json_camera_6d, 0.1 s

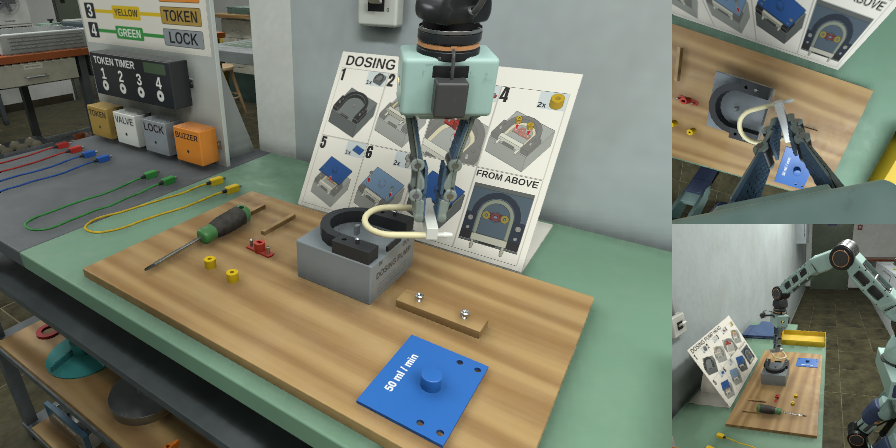R 116 -25 597, 1 84 54, 100 2 -4, 13. Base. Camera 1191, 0 -89 -45
{"arm": {"position": [0.116, -0.025, 0.597], "rotation": [0.041, -0.542, 0.839, 0.999, 0.016, -0.039], "gripper": 0.013}, "base": [0.000, 0.000, 0.000]}

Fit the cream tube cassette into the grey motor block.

{"arm": {"position": [0.096, -0.027, 0.603], "rotation": [0.346, -0.524, 0.778, 0.937, 0.157, -0.311], "gripper": 0.007}, "base": [0.000, 0.000, 0.000]}
